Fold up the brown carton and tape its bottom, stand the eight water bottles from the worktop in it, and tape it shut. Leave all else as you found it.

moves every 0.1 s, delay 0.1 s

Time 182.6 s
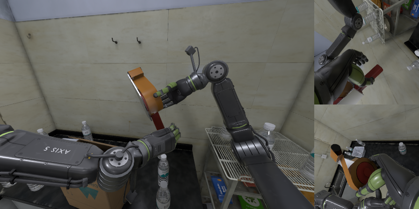C520 R501528344412531465482547586096t515485622i521607623m504602626r487595622l473594607e581567318 L508563338505521598400504504057t515489624i521417625m504417625r487416622l472415609e411527282 E487521

hold
hold
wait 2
Ri499464505 L499500502
L500501507500499500500
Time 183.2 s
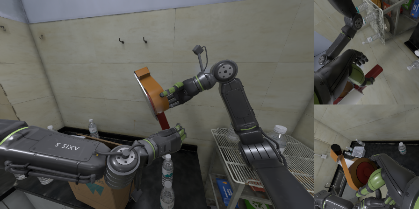C520 R503528344411531466484547587096t515485622i521607623m504602626r487595622l473594607e582567317 L510563338506521597400504506057t515489624i521417625m504417625r487416622l472415609e412527283 E487521

L501503514500498501500
L501505519500498501500
L501505521500498501500
L500504519
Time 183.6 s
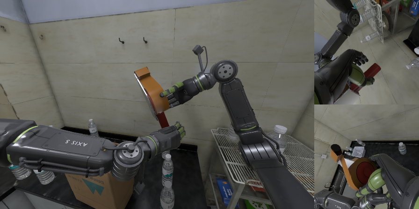C520 R503528344411531466484547587096t515485622i521607623m504602626r487595622l473594607e582567317 L511565346504522598400503503057t515489624i521417625m504417625r487416622l472415609e414529286 E487521

L500503516500499500500
L499503514
L499502513e504504504
L499502513e505504504
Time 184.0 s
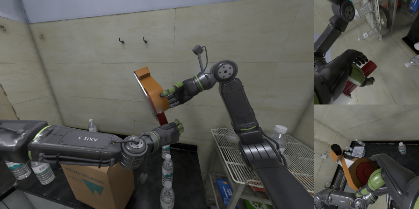C520 R503528344411531466484547587096t515485622i521607623m504602626r487595622l473594607e582567317 L511567353502522598400503501057t515489624i521417625m504417625r487416622l472415609e416532288 E487521

L500501513e504505504
L500503513
L499502512
L499502511
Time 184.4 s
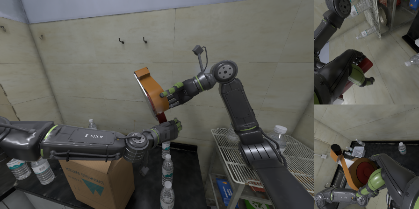C520 R503528344411531466484547587096t515485622i521607623m504602626r487595622l473594607e582567317 L511569360502522598400503502057t515489624i521417625m504417625r487416622l472415609e417534289 E487521

L499500508
L499499505
L499499501
hold
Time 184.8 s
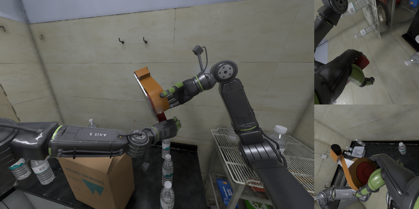C520 R503528344411531466484547587096t515485622i521607623m504602626r487595622l473594607e582567317 L511569364502522598400503502057t515489624i521417625m504417625r487416622l472415609e418535290 E487521

Ri500463505r500495501l500499500
hold
Lt499503500i500507500m500508500r500507500l500507500
Li501509502m499509503r499512501l498517501
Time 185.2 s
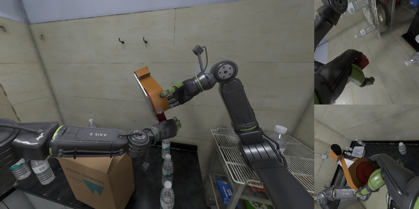C520 R503528344411531466484547587096t515484622i522607623m505602626r487595622l473592608e582567317 L511569363502522598400503502056t515490624i521419625m504419625r487418622l472417609e418535290 E487521

Li501519497m500518495r499518497l499517501
Rl499502499 Li501519496m500518494r500518496l500517499
Li500518495m501517493r501517494l504515497
Li499517493m501516491r502516493l505515496
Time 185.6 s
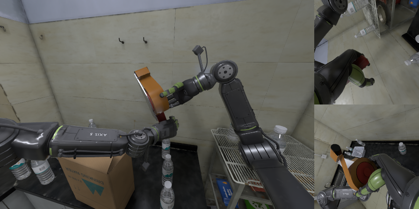C520 R503528344411531466484547587096t515485622i522607623m505602626r487595622l473592608e582567317 L511569363502522598400503502036t514492624i522442622m504441620r487441618l472440608e418535290 E487521

Li498516492m501515490r502515492l506514495
Li498515490m500514489r502514490l505513493
Li498514489m500512488r502513489l505512492
Li498512490m500511488r502512489l505512491
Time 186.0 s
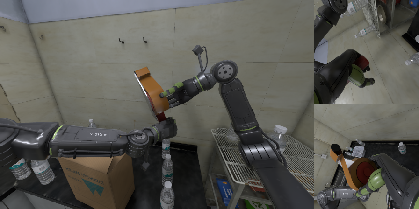C520 R503528344411531466484547587096t515485622i522607623m505602626r487595622l473592608e582567317 L511569363502522598400503502016t514492624i520463610m505460606r490460605l479458600e418535290 E487521

Li498512487m501510487r502511488l505510490
Li498510488m500509487r501510487l505510490
Ri499464505r501496500 Li500506491m500506488r501508487l504507491
Li501499496m500503490r500506488l504504492
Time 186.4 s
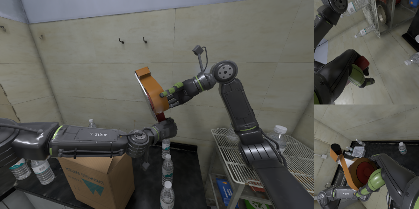C520 R503528344411531466484547587096t515485622i521607623m505602626r487595622l473592608e582567317 L511569364502522598400503501004t514492624i518475596m505472589r492474589l482471589e418535290 E487521

Li501496500m500500493r500503490
Lt497497500m500499494r500501492l503500495
Lt495497500m500498495r500499494l503500495
Lt497498500i500501499m500498495r500499494l502499495
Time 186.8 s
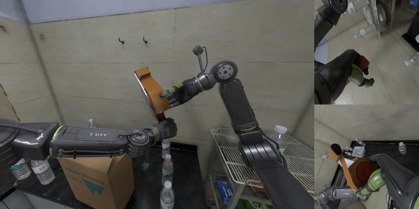C520 R503528344411531466484547587096t515485622i521607623m505602626r487595622l473592608e582567317 L511569363502522598400503502005t512491624i519471596m505471580r492476578l482474580e418535290 E487521

Lt500499500m500498495r499498495l502499495
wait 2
Lt499500500m500497495r499498495l502499495
Lt497499500
Lt495498500r500497495l502499495
Lt495497499m500499498r500497496l502499495
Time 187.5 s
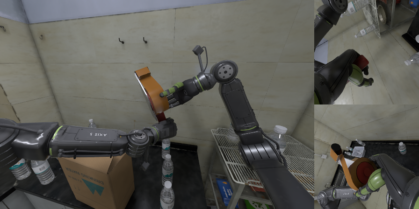C520 R503528344411531466484547586096t516485622i521607623m505602626r487595622l473592608e582567317 L511569364502522598400503502005t510490624i519472595m505468573r492473570l482472572e418536290 E487521

Lt497497500r499497496l501499495
Lt500499500i500501499r499497496l501498495
hold
hold
Lt495501499m500499498l501498495
